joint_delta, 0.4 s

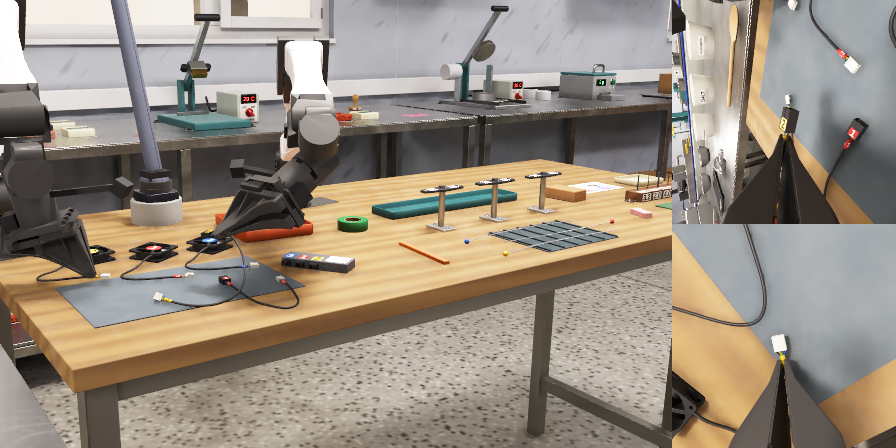R joints -12 -7 138 48 76 111, 304 -269 21, 7 23 -97, 84 -54 -7, 3. L joints 34 47 69 24 45 48, 438 -123 83, 0 -84 -54, 5 54 -84, 3. Camera 1400 -715 369, -74 63 -24, 64 76 1

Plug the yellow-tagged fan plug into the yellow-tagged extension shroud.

R458483476567407395497 L586269789315738685497
